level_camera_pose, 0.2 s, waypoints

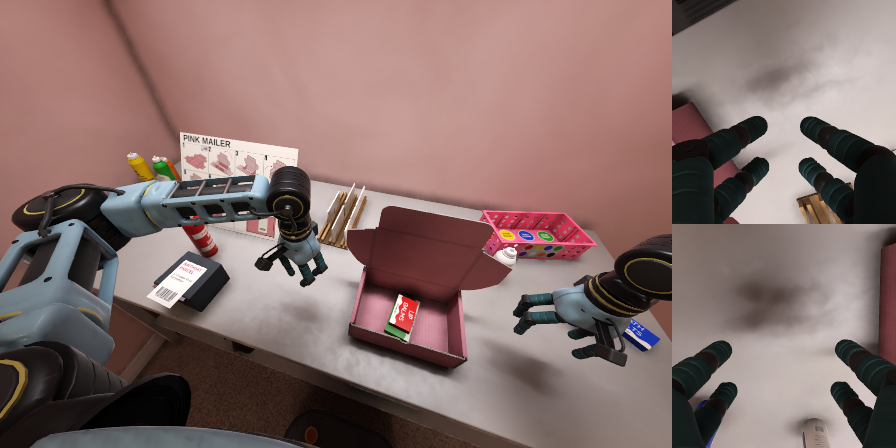R 410 453 159, 0 100 0, -89 0 45, 76, tips 19 -46 131, 19 46 131, -19 46 131, -19 -47 131. L -74 438 285, -1 100 0, -75 -1 67, 23, tips 19 20 131, 19 -20 131, -19 -20 131, -19 20 131. Base. Head 17 45. Camera 572, 0 71 71, 100 0 0
R603613290500600500411500545076t500500500i500500500m500500500r500500500 L481609321499600500425499567023t500500500i500500500m500500500r500500500 B500500500 E500500

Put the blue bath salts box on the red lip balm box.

R603613289500600500411500545077t500499500i500501500r500499500 L482609321499600500425499567024 B500452499 E499500
